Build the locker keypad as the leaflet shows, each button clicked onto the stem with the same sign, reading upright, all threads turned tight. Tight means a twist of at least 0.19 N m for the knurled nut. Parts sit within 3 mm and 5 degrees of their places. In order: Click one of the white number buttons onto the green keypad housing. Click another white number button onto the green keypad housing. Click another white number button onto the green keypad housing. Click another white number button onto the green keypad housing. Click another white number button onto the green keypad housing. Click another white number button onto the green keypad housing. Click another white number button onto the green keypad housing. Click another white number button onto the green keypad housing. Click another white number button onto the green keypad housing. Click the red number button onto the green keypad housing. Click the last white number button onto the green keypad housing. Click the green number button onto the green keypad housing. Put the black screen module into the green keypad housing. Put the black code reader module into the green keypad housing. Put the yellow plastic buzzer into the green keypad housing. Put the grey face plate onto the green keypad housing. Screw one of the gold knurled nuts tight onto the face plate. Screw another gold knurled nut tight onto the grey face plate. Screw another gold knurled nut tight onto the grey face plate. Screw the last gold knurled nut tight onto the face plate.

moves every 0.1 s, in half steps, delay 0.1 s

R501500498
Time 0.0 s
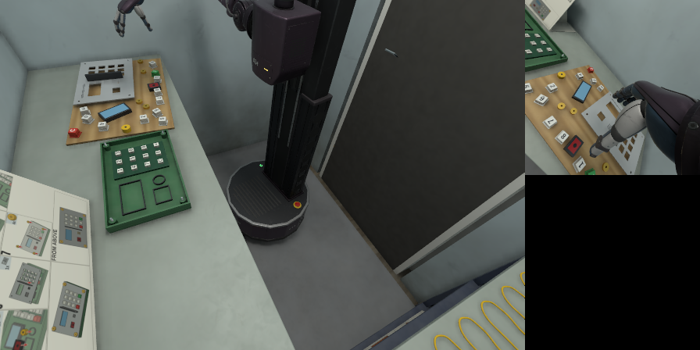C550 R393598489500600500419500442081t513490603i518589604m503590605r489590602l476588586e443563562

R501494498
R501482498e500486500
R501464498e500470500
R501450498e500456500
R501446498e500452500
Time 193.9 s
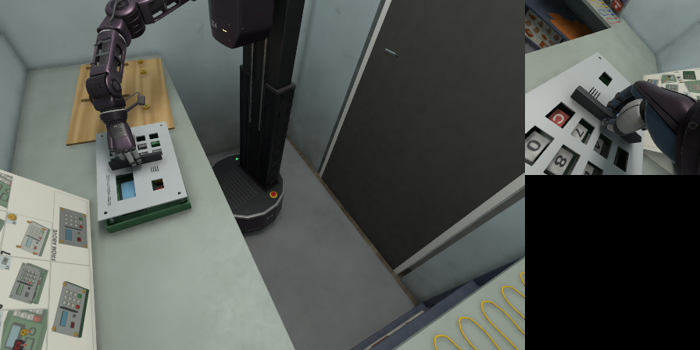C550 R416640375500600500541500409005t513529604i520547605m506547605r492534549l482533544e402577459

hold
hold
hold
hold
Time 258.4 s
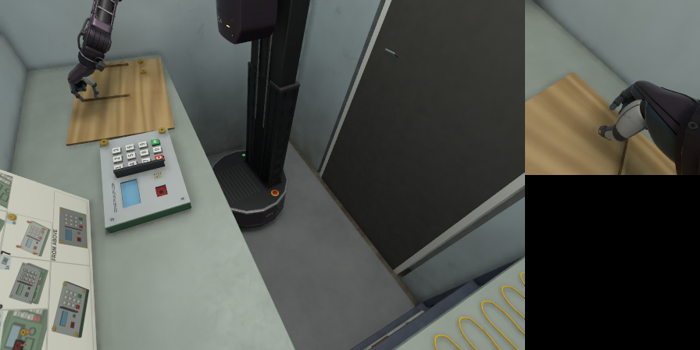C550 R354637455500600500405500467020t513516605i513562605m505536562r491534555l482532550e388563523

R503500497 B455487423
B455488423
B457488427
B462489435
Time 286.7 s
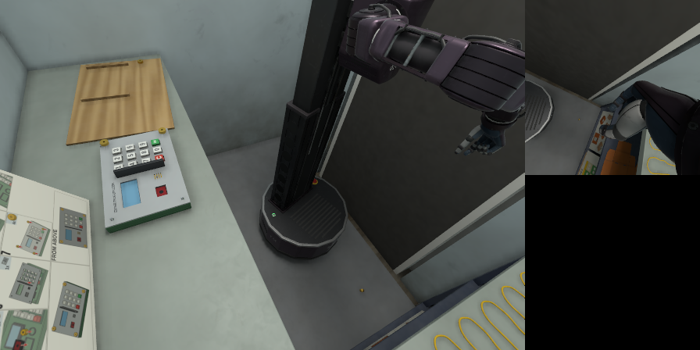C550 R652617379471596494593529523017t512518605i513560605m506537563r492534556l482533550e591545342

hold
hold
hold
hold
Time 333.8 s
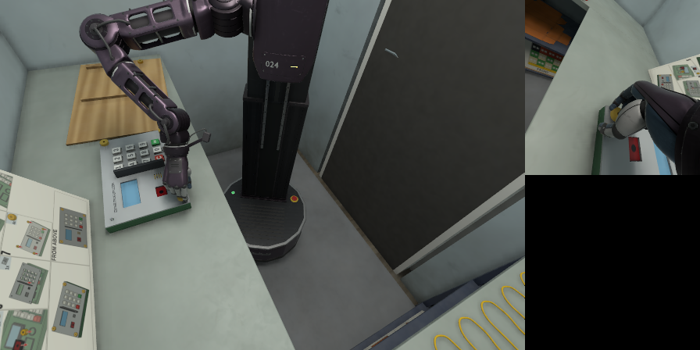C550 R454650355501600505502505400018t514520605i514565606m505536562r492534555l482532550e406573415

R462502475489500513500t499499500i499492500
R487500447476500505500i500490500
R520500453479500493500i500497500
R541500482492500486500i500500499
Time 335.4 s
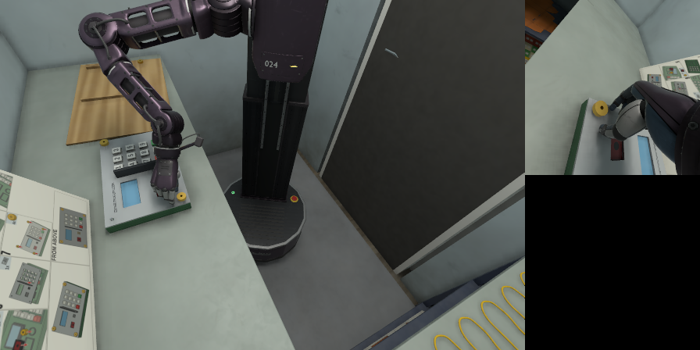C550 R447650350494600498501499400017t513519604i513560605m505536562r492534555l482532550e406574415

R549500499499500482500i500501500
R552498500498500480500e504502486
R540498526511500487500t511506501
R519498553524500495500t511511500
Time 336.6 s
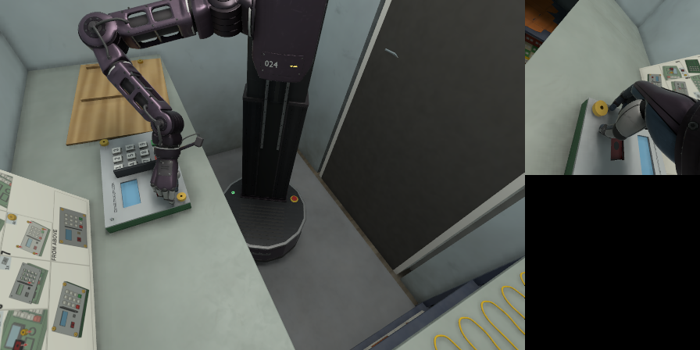C550 R447650349494600496501496400016t513519605i513559605m505536562r492534555l482532550e406574414

R549498499499500482500i500501500
R553498496496500478500t506502500
R543498492t511506500
R526498491498500492500t513511500
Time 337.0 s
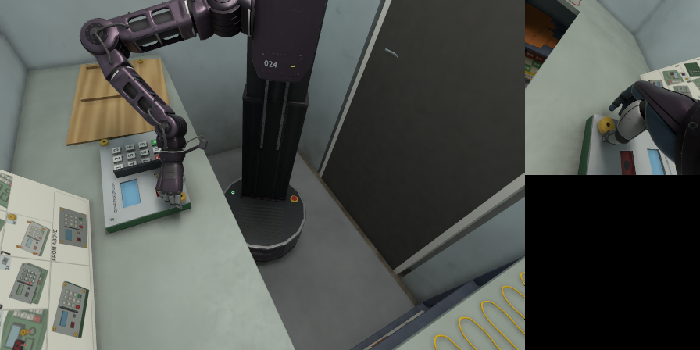C550 R455650348506600494500494400026t507509605i513560605m505536562r492534555l482532550e407576412

Rt506510499
Rt500502500
Rt497499500
hold
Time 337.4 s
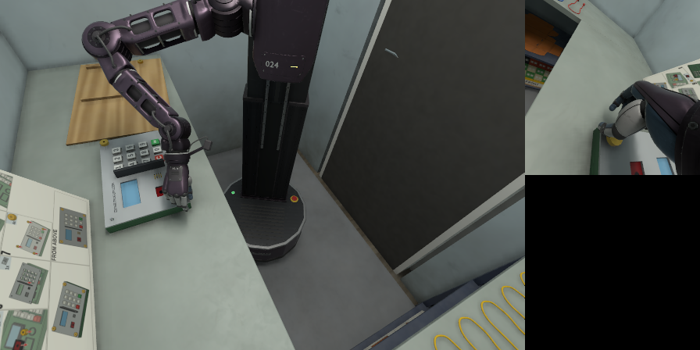C550 R457650347508599493500493400015t515520604i513560605m505536562r492534555l482532550e407576412

R502500508502500501500
R501500535515498502500
R496500561526498503500
R483498550521500507500e492476515
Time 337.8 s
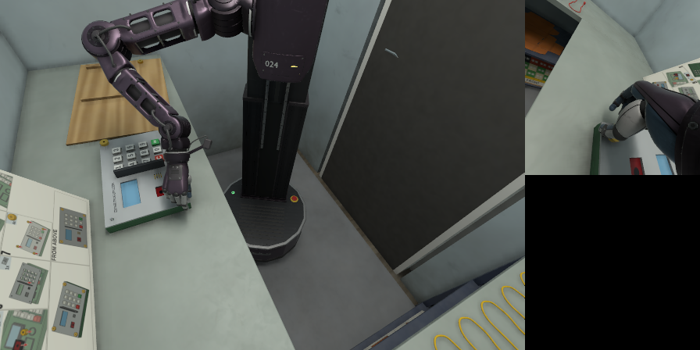C550 R457650351507600499501499400017t513519604i513560605m505536562r492534555l482532550e406575414

R467500517508500514500
R457500502502500520500
R448502498500500523500
R460502476489502513500i499493499
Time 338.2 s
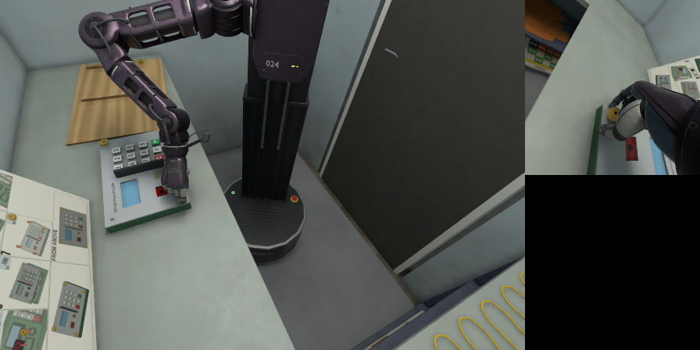C550 R451650355497600505502505400021t513519604i514568606m505536562r492534555l482532550e406572415

R486500448476500505500i499490499
R520498453479500493500i500497500
R540498481492500486500i499500500
R549498497499500482500
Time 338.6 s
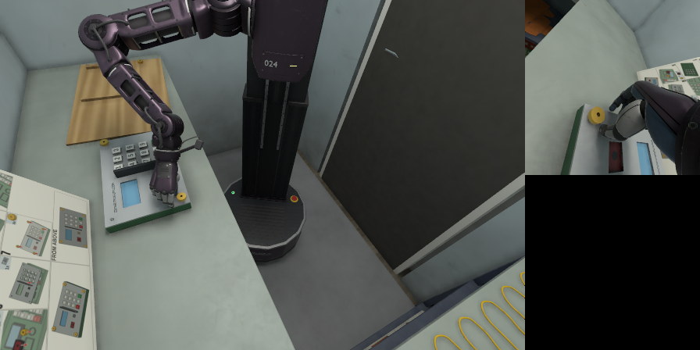C550 R448650348496600495501495400017t510518604i513559605m505536562r492534555l482532550e406574413

R552498502498500480500i500501500
R541498528511500487500t511506501
R521498554524500495500t512511500
R488500545521500507500t505506500
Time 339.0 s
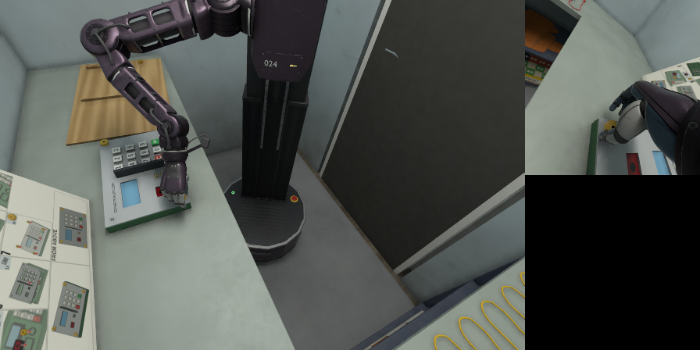C550 R456650351507600499501499400019t512516605i513560605m505536562r492534555l482532550e407575413

R466500518508498514500t500501500
R453500503501498518500t498499500
R448500500500500521500
R460502476489502513500i499492500e501498498
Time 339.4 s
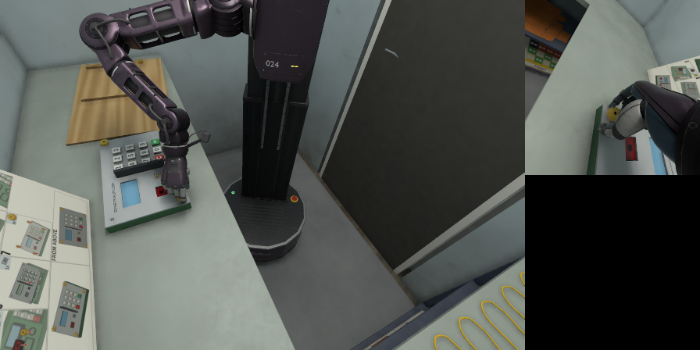C550 R451650355498600505502505400020t514519605i514568606m505536562r492534555l482532550e405573416

R487500447476502505500i499491499e507506479
R520498453480500495500t499500500i499497500
R541500482492500486500i499500500
R549500499498500480500i500501500
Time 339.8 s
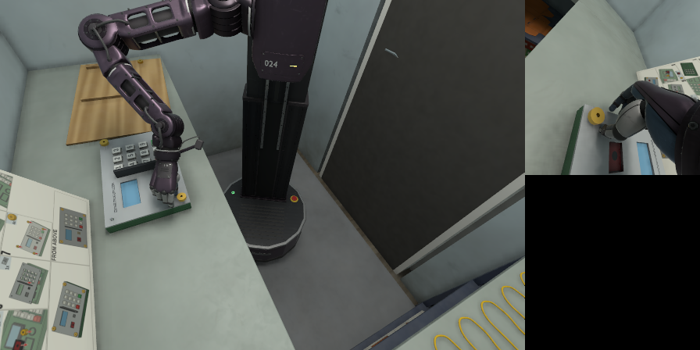C550 R449650348496600495501495400018t510517604i512559605m505536562r492534555l482532550e406574413

R552498502500500479500t506502500
R541498528511498487500t512505501
R521498552524498495500t513510500
R488500545521500507500t504505500
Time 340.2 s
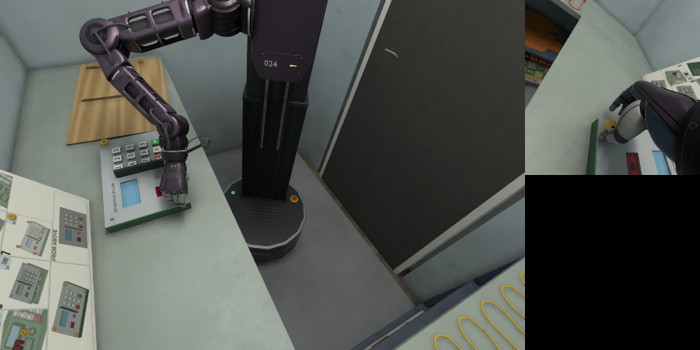C550 R456650351507600499501499400019t513517605i512560605m505536562r492534555l482532550e406574413

R465500516508500514500t499501500
R454500505502500520500
R448500500500502521500
R460502476489502513500i499493499
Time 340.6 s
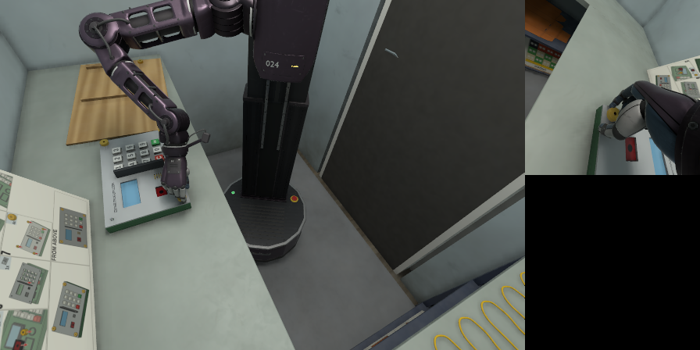C550 R451650355497600505502505400020t513519605i513568606m505536562r492534555l482532550e406572416

R487500447476500505500i500491499
R521498455480500495500i500497500
R541500482492500486500i500500501
R549500497497500480500i500501500e505504488
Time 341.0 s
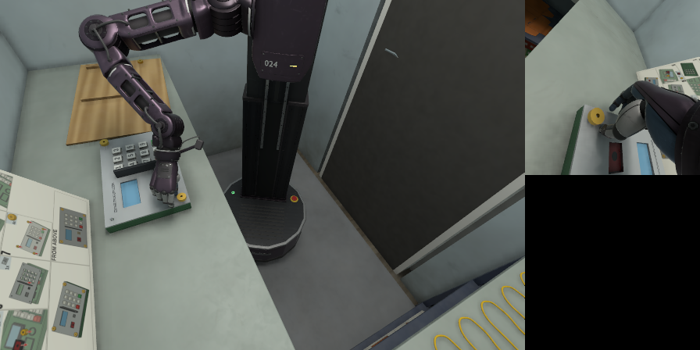C550 R449650348496600495501495400018t510518605i513559605m505536562r492534555l482532550e406575413

R552498502498498480500
R540498526511498487500t512506501
R518500549524500497500t513511500
R485500544521500507500t504506499
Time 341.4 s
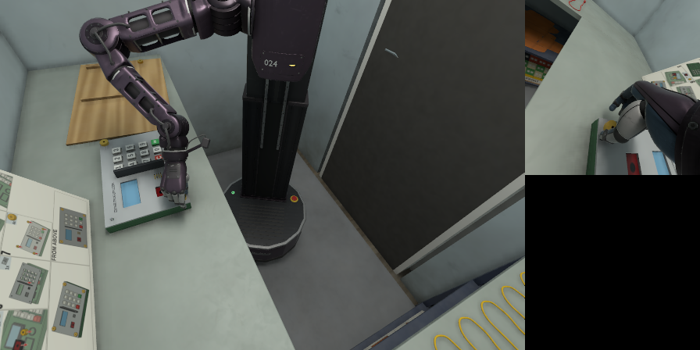C550 R456650351506600499501499400019t513517605i513560605m505536562r492534555l482532550e407574413

R466500518508500512500t499501499
R457500504500500516500t497499500
R456500500501502518500i499497500
R469500479489500513500i499493500
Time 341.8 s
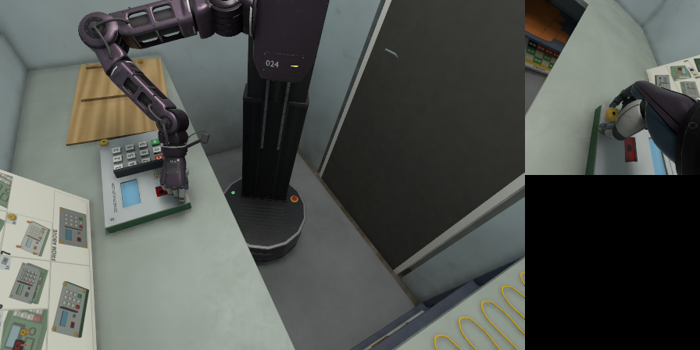C550 R451650354498600505501505400019t513519604i513566606m505536562r492534555l482532550e406572415

R490500455479500506500i500492499
R518500460482500495500i500498500
R535500484494500487500
R543498498499500482500i500501500
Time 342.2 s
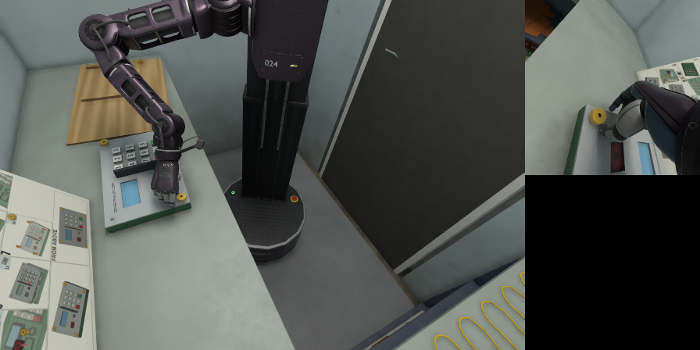C550 R449650348497600496501496400018t510517605i513559605m505536562r492534555l482532550e406574413

R546498502499500482500t506503500
R537498523509500487500t510505500
R521498546520498497500t513509500e495484505
R490500540519500507500t505505500
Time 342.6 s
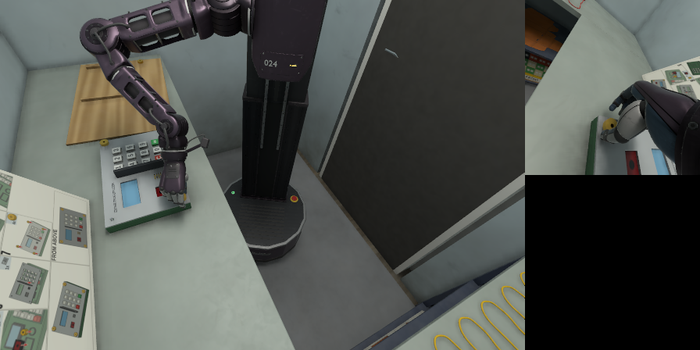C550 R456650351506600499501499400018t512517604i513560605m505536562r492534555l482532550e407574413

R469500517508500512500t500501500
R459500503502500516500t498499500
R455500502501500518500t497499500
R473502493496502507500
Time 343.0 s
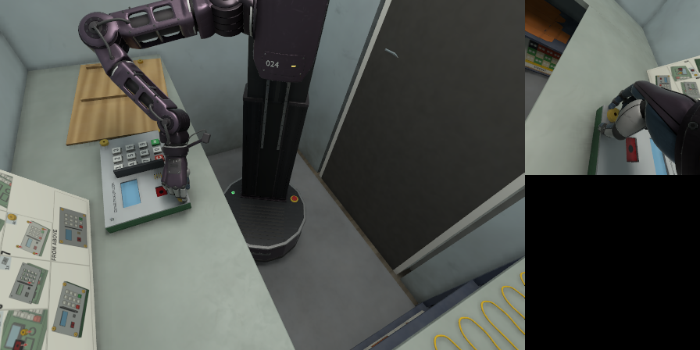C550 R453650355499600505502505400018t514519604i516565606m505536562r492534555l482532550e406572414

R503504481490502494500i496492499
R522502481491502490500i499493499
Ri499497500
Ri501500500
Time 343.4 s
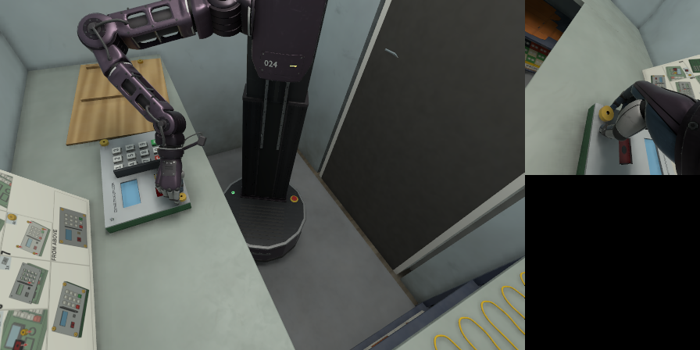C550 R451650352500600500501500400016t512519604i512559605m505536562r492534555l482532550e406573414

hold
hold
hold
hold
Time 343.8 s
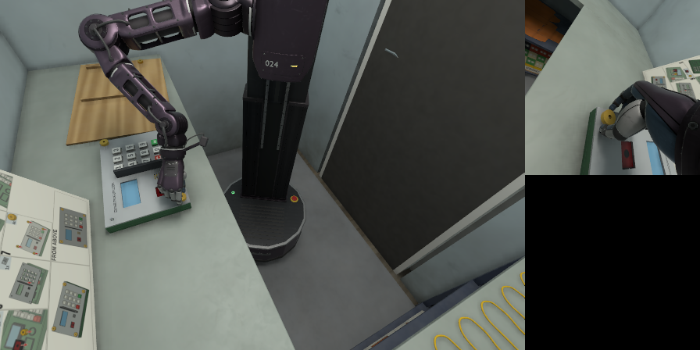C550 R452650352500600500501500400016t512519604i513560605m505536562r492534555l482532550e406573414

hold
R500500500
hold
hold
hold
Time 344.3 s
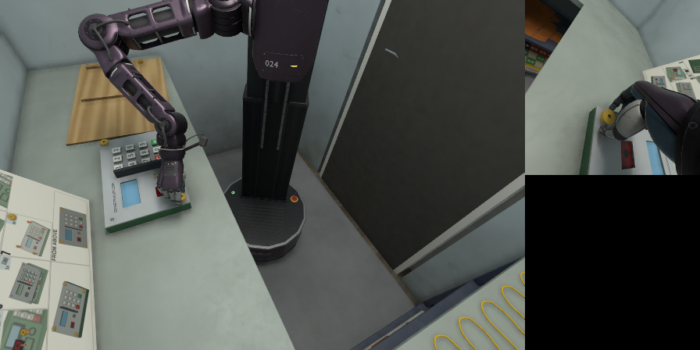C550 R451650352500600500501500400016t512519604i513560605m505536562r492534555l482532550e406573414

R502498501t500505500i499496500
hold
Ri500496500
Rt500504500i501500500
Rt501508498i502492498
Rt503525490i504475490m500500498r500500498l501501498
Rt505538479i507462478m500500497
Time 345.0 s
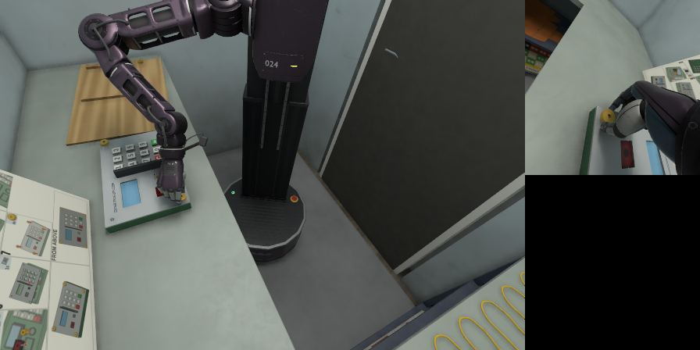C550 R451650352500600500501500400008t513525604i514555605m505536561r492534554l482533549e406573414

Rt506541475i508460474r500500497
R502498499500502500500i508460474m500500497l500500498
R502498499498514501500t507540475m500500497r500500498l500500498
R502498499498526501500r500500498
R501498498500530500500m500500497r500500498l500500498
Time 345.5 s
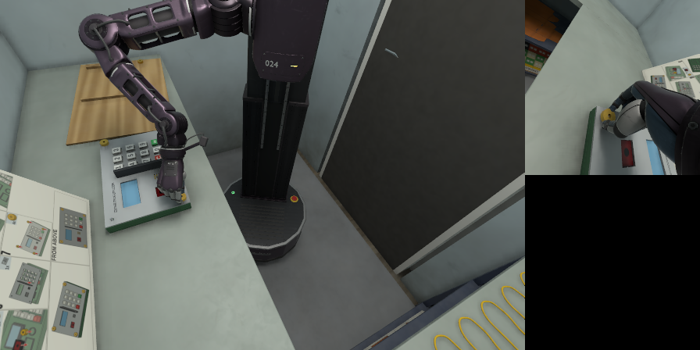C550 R452650352500600500495500400007t511526604i513556605m506536557r492534551l482533547e407574413

R499498498500528500500
R499498498501524502500t510539475m500500498r500500498l500501498
R499498498501520502500
Rt512539475m500501498r500501498l500501498
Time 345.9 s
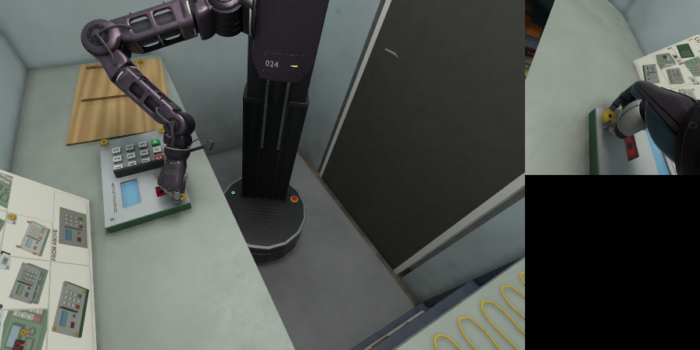C550 R452650352501600500480500402007t508527603i514556605m506536555r492534550l482534545e407576411

R498498499500506500500
hold
Rt514540475r500501499l500501499
hold
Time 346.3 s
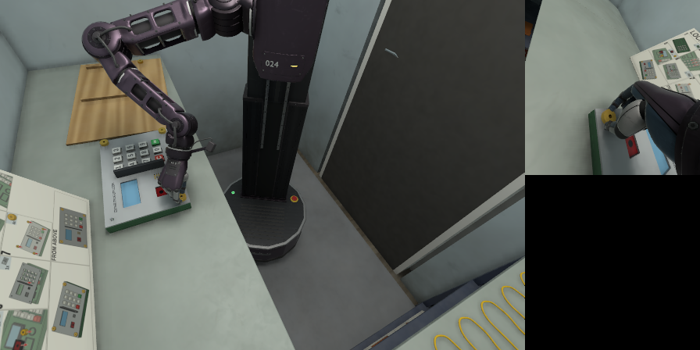C550 R452650352501600500474500403007t507527603i514555605m506537553r492535548l482535543e408576411

R498498501501504502500
R500498500501510502500
R500498500501516502500t514540474r499501500
R498498501500518500500
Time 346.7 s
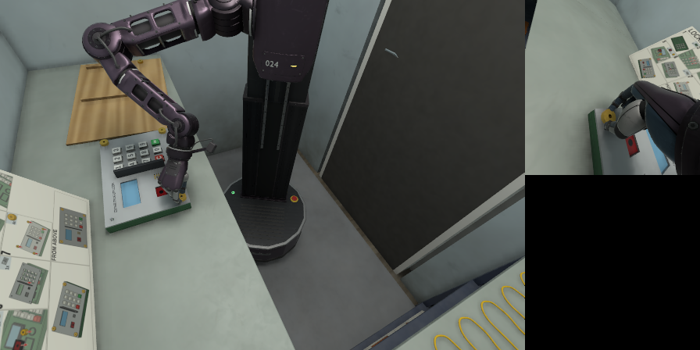C550 R452650352500600500470500405007t508526603i514555605m506537553r492535547l482535543e408577410

R498498501500518500500
R498498501500518500500t515540474e505500488
R498498501501518502500
R498498501501518502500t516540474i508460475
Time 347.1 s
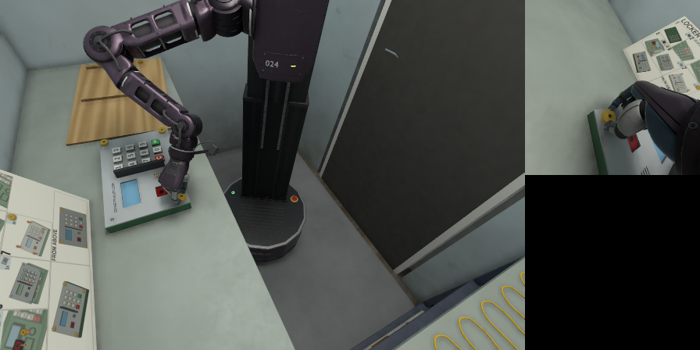C550 R452650352501600500459500409007t508527603i514555605m506537553r491536547l482535543e409578408

R498498501501518502500
R498498501500518500500
R500498500500518500500
R500498500500518500500t516541473
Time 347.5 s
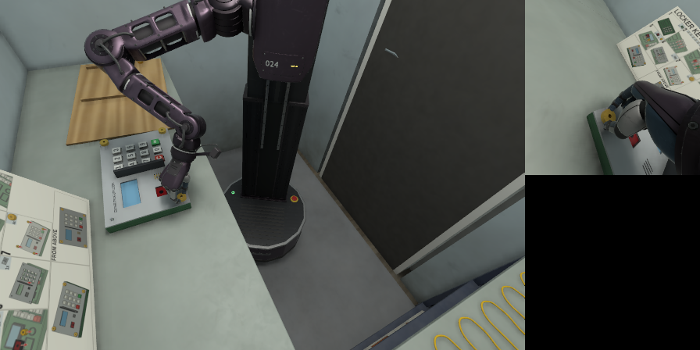C550 R452650352501600500450500413007t508526603i514555605m506537553r491536547l482535543e410579406

R498498501501518502500
R498498501501518502500e506500486
R498498501501516502500t517541472
hold
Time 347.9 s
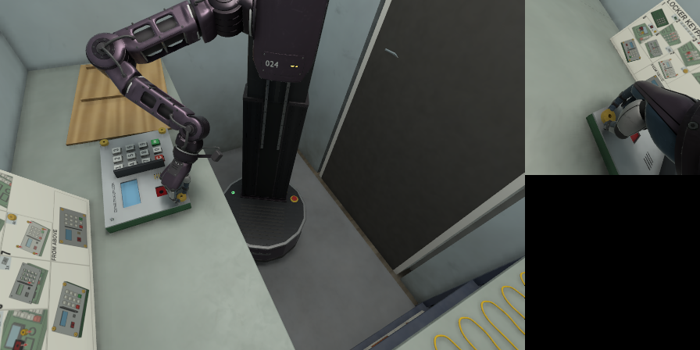C550 R452650352500600500441500419007t508526603i514555605m506537553r491536547l482535543e412580403

hold
hold
R500498500500502500500t510524491i502477491
R502496499t499500500i500499500
Rt500498500i500502500e500492494
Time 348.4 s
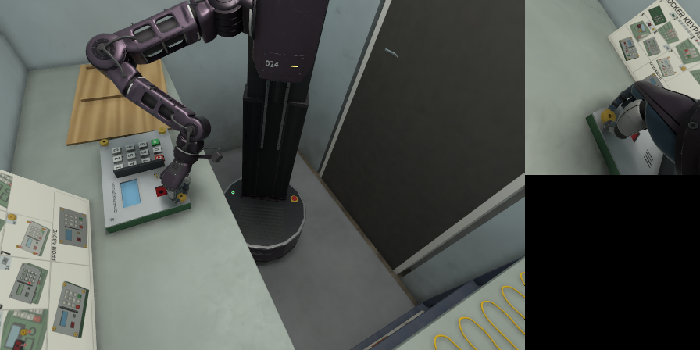C550 R452650352500600500440500420008t508525604i514555605m506537553r491536547l482535543e412580403

R502490501t501497499i501505500
R502470501t503491499i500508500m500499502r500500501l500500501e496460487
R496448499500504500500t504491500i499509500m500500505r500500503l500498504e494438485
R472436487500516500500t503494501i498503500m500499507r500499503l500499503e491424490
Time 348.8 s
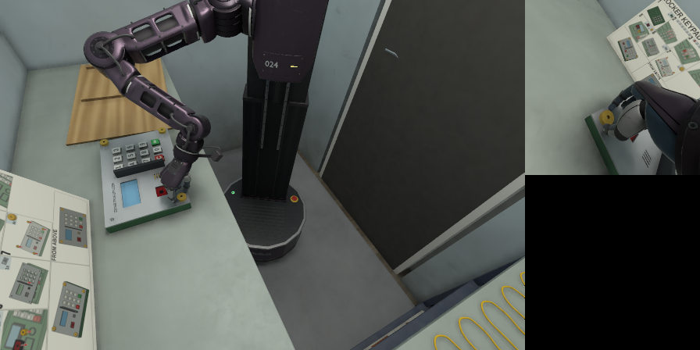C550 R452647352500600499440500420018t509519603i515562605m506537554r491536548l481535543e411573401

R442440477502532499500t502499501i498498500r500498505l501498504e490436503
R416460465502544499500m500500504r500499503l500500502e492458508
R404484460501550502500t501502500m500500503r500500503e495480505
R399496458501554502500t501501500r500500502l500500501e501484496
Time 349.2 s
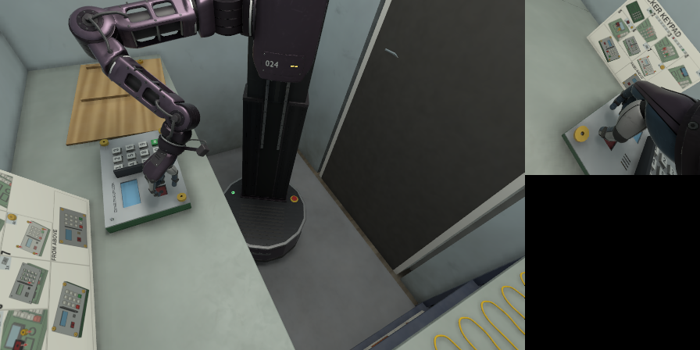C550 R440637347501600500424501435021t512516604i512562605m506536561r491534552l481534547e410564402

R397498458501556502500e508482483
R399498458500554500500r500500502l501500501
R401500459500552500500l501500501
R421498468501542502500r500500501
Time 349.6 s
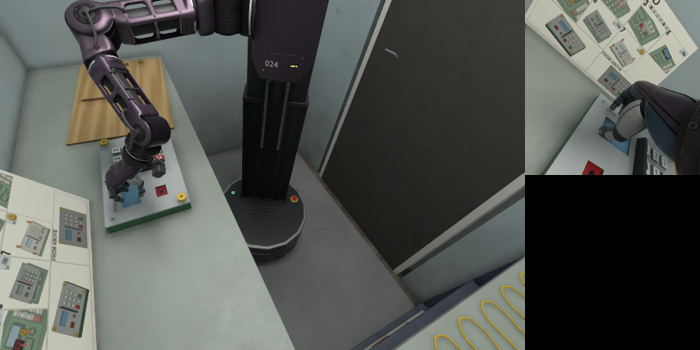C550 R419637338501600500406501467020t512516604i512562605m506536562r491534555l482534548e411562398

R444498478499532502500r500499501
R472498489l500499501
R489498497
R500498500501500502500
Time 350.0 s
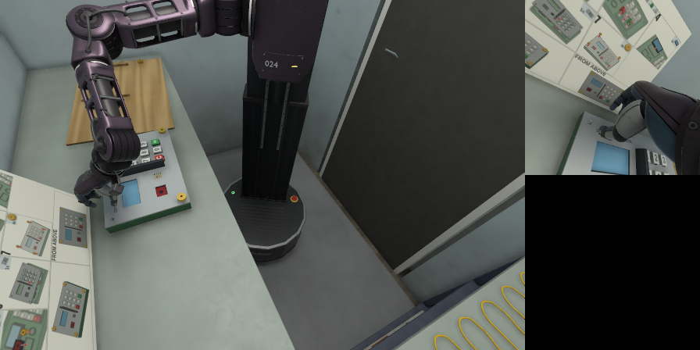C550 R409637334501600500401500485020t512516604i512562605m506536562r491534556l482533550e413563396

hold
hold
R502500501500500500500 B499499498
B497498492
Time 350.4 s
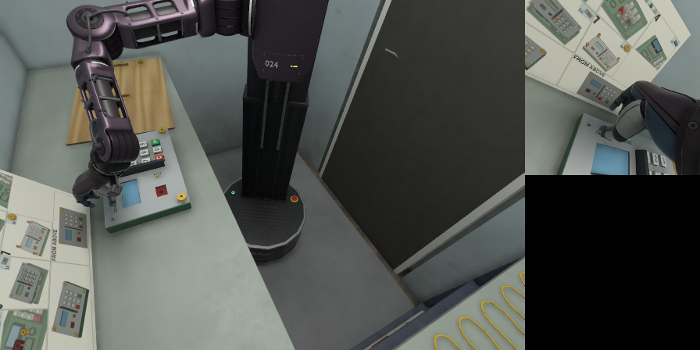C550 R409637334500600500401500485020t512516604i512562605m506536562r491533556l482533550e413563396

B494495482
B490493471
B486490461
B483488453
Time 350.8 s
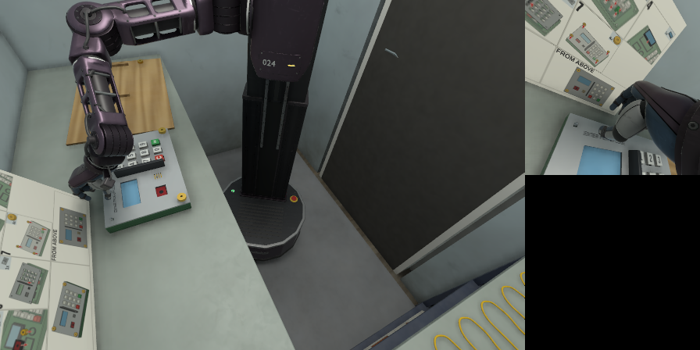C550 R400637344500600500400500491020t512516604i512562605m506536562r491533556l482533550e407563408

R503496503 B480485445
B477484437
B474483430
B472482425
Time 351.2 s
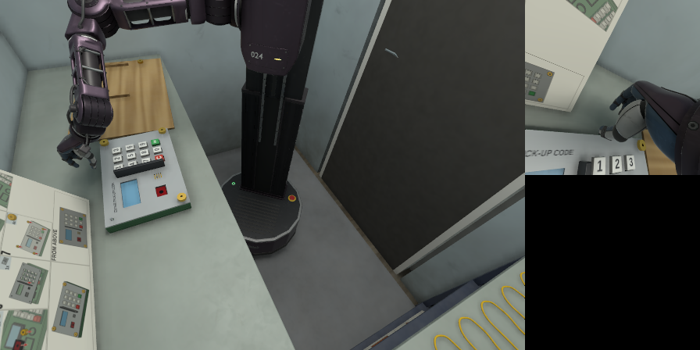C550 R379637374500600500400500507020t512516604i512562605m506536562r491533556l482533550e396563438

B470480420
B469480417
B469479415
B468479413
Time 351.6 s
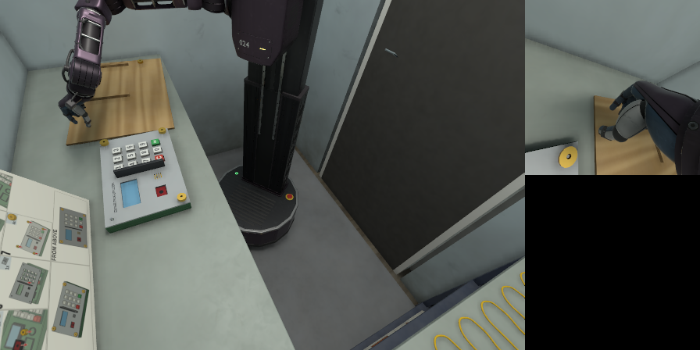C550 R359637422500600500405500530020t512516604i512562605m506536562r491533556l482533550e390563481

B469479415
B468480415
B469480418
B471481423
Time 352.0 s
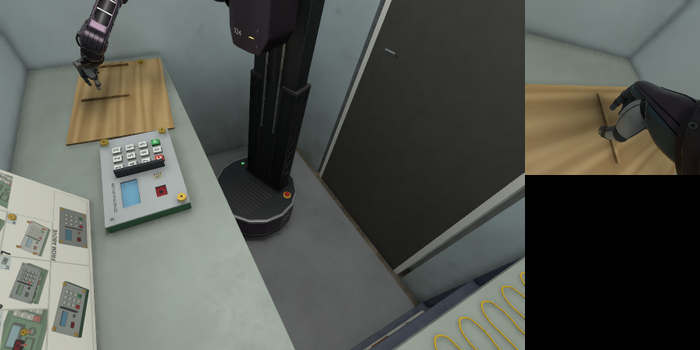C550 R350637475500600500415500552020t512516604i512562605m506536562r491533556l482533550e394563525

B474482427
B476484433
B478485440
B481487449
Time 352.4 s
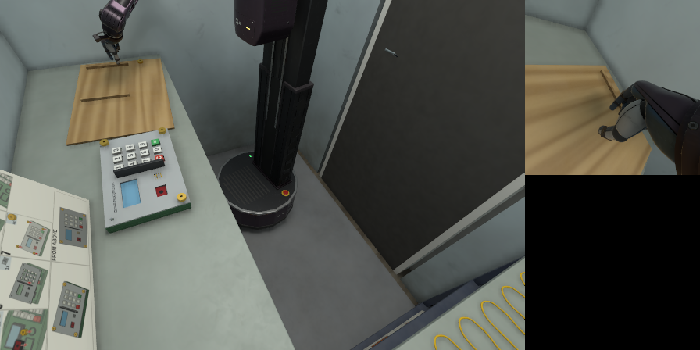C550 R353637521500600500427500568020t512516604i512562605m506536562r491533556l482533550e405563560

B485489458
B488492467
B491494476
B495496485
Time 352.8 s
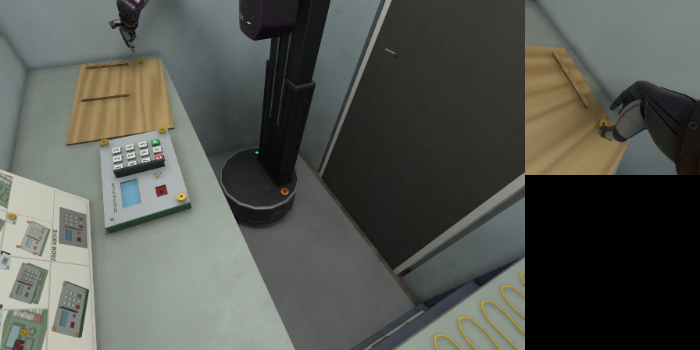C550 R359637546500600500435500576020t512516604i512562605m506536562r491533556l482533550e414563576

hold
hold
hold
hold
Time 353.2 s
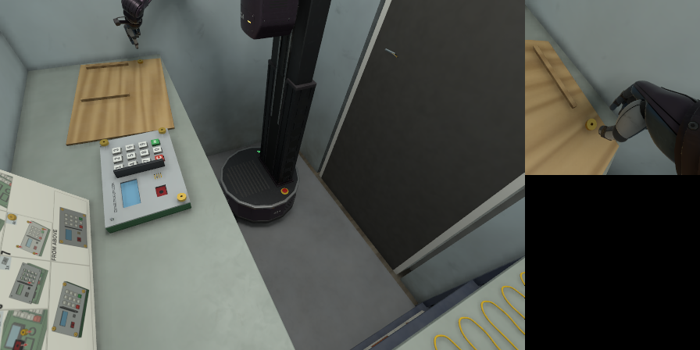C550 R360637550500600500437500577020t512516604i512562605m506536562r491533556l482533550e415563578

hold
R504520505t500499500i500502500
R502542508
R503566510
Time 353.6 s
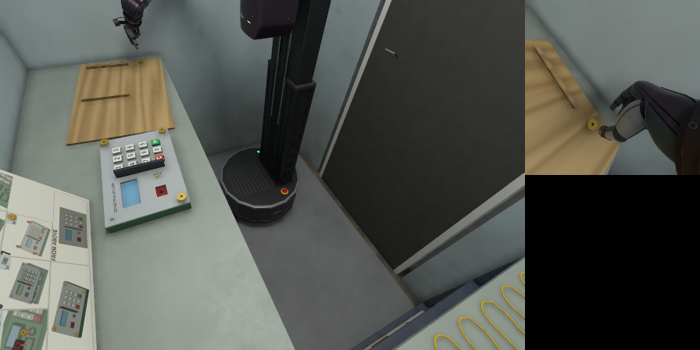C550 R360638550500600500437500577020t512516604i512562605m506536562r491533556l482533550e415563578

R501574510
R502570508
R503556503
R502536499
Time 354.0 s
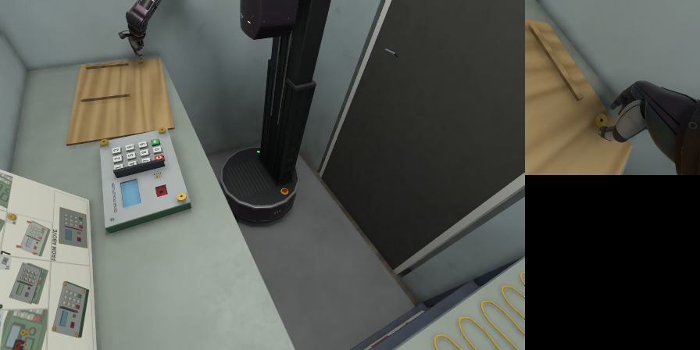C550 R360652552500600500437500577022t512516604i512564605m506536562r491533556l482533550e414570575

R503522497
R502508499
hold
hold
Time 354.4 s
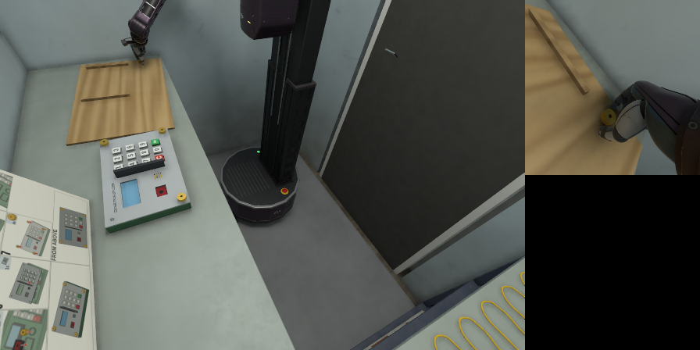C550 R360657552500600500437500577022t512516604i512564605m506536562r491533556l482533550e414573573

hold
Rt500505500i500496500
hold
Ri500496500
Rt500504500i500496500
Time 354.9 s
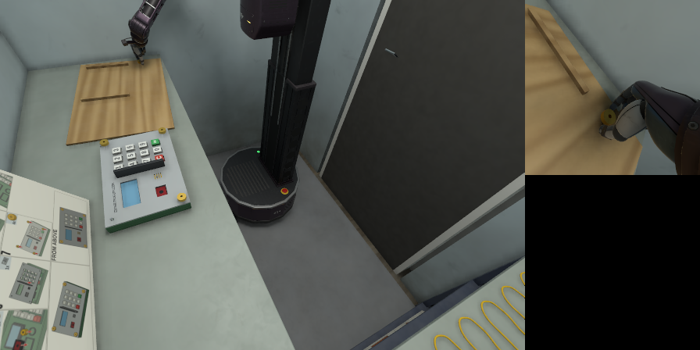C550 R360657552500600500437500577016t512520604i512560605m506536562r491533556l482533550e414573573

Rt500503500i500496500
Rt500503500i500496500
Rt500504500i500496500
Rt500503499r500500499
